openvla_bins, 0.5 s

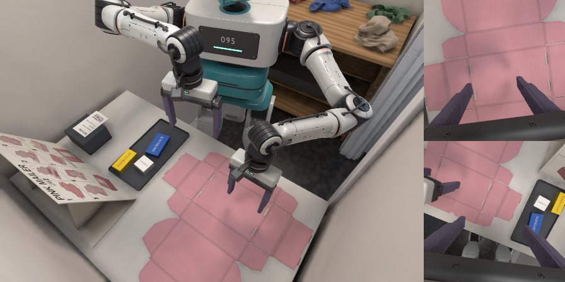R -51 -40 725, 2 62 78, -94 -26 23, 125. L 102 174 757, -7 70 71, -81 -46 37, 95. Base. Camera 800, -3 -60 -80

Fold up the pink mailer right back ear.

87 202 166 112 137 155 47 129 161 174 128 128 128 189 128 128 128
